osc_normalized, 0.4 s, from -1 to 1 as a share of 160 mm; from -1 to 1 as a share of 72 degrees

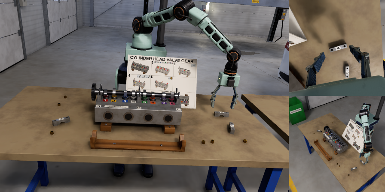R 457 451 871, 0 0 -100, 8 100 0, 98. Base. Camera 1583 -66 1387, -92 7 -39, 4 100 7

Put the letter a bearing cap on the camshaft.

[-0.007, 0.023, -0.102, -0.003, -0.002, 0.017, -0.41, 0.000, 0.000, 0.000]
